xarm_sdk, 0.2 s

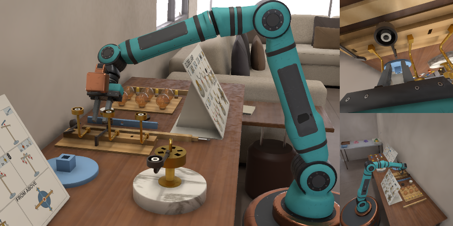R 707 427 90, -17 62 -77, -97 -26 1, 26. Base. Camera -48 1437 537, 42 -85 -32, -89 -45 2
arm.set_servo_cartesian([707.3, 427.4, 90.3, 179.6, 39.7, -75.1])
arm.set_gripper_position(199)
base.move(0.0, 0.0, 0.0)

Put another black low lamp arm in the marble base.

arm.set_servo_cartesian([707.8, 426.1, 75.6, 180.1, 39.6, -74.3])
base.move(-0.1, 0.0, 0.0)
